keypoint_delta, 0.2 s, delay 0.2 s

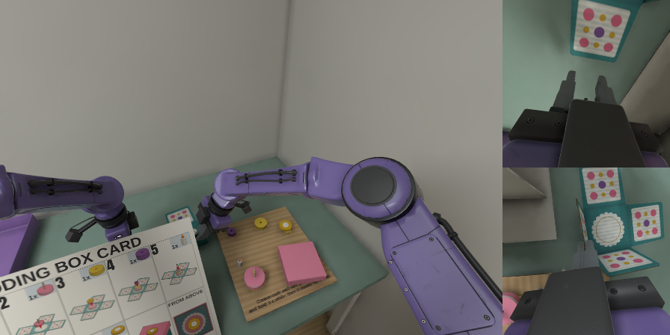R -147 566 418, -48 87 -6, -48 -21 85, 1. L -350 583 388, 0 100 0, 50 0 -87, 34. Base. Camera 641, 0 61 80, 100 0 0

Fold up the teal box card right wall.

R499500500499499503503501496 L500515501501501500500501500
